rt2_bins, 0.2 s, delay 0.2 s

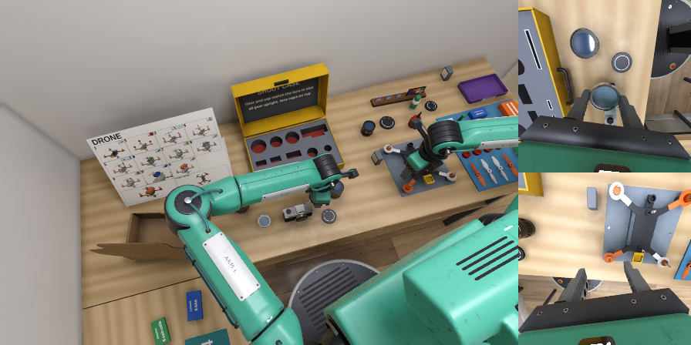R 339 -346 151, 0 0 -100, 0 -100 0, 67. L 430 -40 122, 1 1 -100, -88 48 0, 52. Base. Camera 189 226 1097, 39 -14 -91, -49 -87 -8

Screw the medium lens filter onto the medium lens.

0 128 128 128 128 128 128 100 130 103 118 128 128 128 157 128 128 128
